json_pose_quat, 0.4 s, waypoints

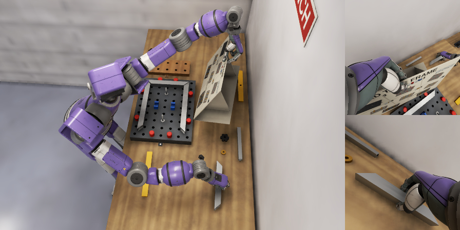R 679 8 22, 0 0 -100, 93 36 0, 25, tips 15 26 124, 24 66 125, 6 67 125, -10 40 65. L 483 448 433, -38 -48 -79, -85 -17 50, 0, tips 16 -39 124, 25 -52 125, 6 -51 125, -10 -43 55. Base. Camera 789 -617 1529, -29 49 -82, 88 48 -2
{"right": {"position": [0.679, 0.008, 0.022], "rotation": [0.001, -0.566, -0.824, -0.002], "gripper": 0.025, "thumb": [0.015, 0.026, 0.124], "index": [0.024, 0.066, 0.125], "middle": [0.006, 0.067, 0.125], "ring": [-0.010, 0.040, 0.065]}, "left": {"position": [0.483, 0.448, 0.433], "rotation": [0.321, 0.763, -0.561, -0.012], "gripper": 0.000, "thumb": [0.016, -0.039, 0.124], "index": [0.025, -0.052, 0.125], "middle": [0.006, -0.051, 0.125], "ring": [-0.010, -0.043, 0.055]}, "base": [0.000, 0.000, 0.000]}

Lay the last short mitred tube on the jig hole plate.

{"right": {"position": [0.674, 0.009, 0.039], "rotation": [0.005, -0.559, -0.829, -0.003], "gripper": 0.010, "thumb": [0.017, 0.054, 0.114], "index": [0.022, 0.051, 0.120], "middle": [0.006, 0.053, 0.119], "ring": [-0.010, 0.040, 0.061]}, "left": {"position": [0.483, 0.448, 0.434], "rotation": [0.321, 0.763, -0.561, -0.013], "thumb": [0.022, -0.071, 0.107], "index": [0.021, -0.041, 0.120], "middle": [0.005, -0.034, 0.115], "ring": [-0.010, -0.042, 0.056]}}
